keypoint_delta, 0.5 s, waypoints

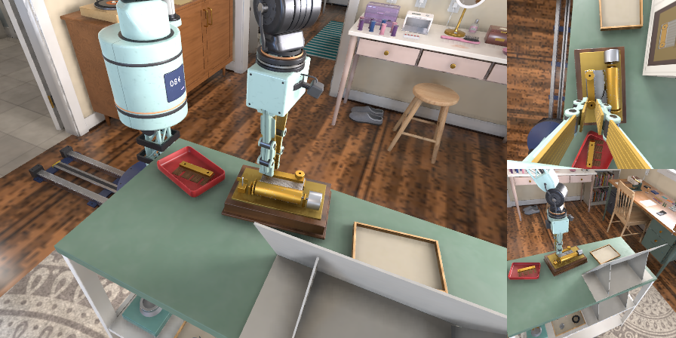R 60 477 585, 0 100 0, -46 0 -89, 20. Base. Camera 576, 3 65 76, 100 -4 0

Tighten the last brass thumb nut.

R499500500514500510488501490 B500500500
